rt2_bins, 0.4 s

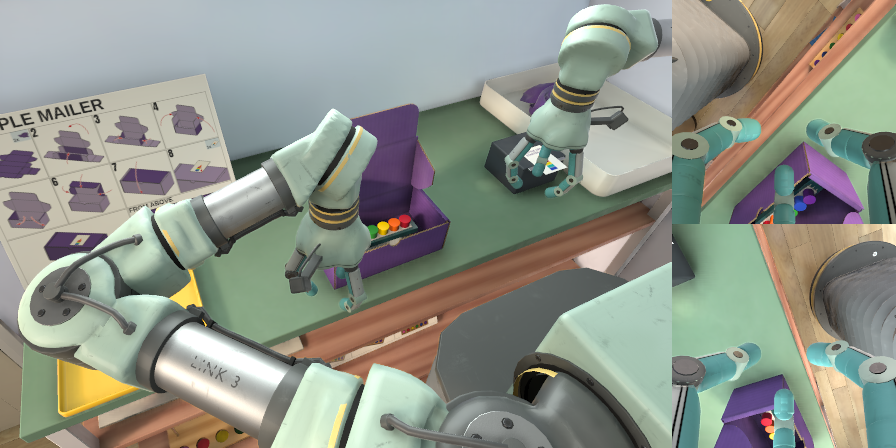R 394 -215 175, 0 0 -100, -64 77 1, 45, tips 0 -31 147, 26 15 147, -26 15 147. L 359 186 144, 0 1 -100, 34 94 1, 45, tips 0 30 147, 27 -15 147, -27 -15 147. Base. Camera 23 339 665, 62 -29 -73, -42 -91 0

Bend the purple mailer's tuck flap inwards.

0 127 130 129 127 128 128 174 128 128 128 128 128 128 128 128 128 128 130 128 127 128 128 174 128 128 128 128 128 128 128 128 128 128 130 128
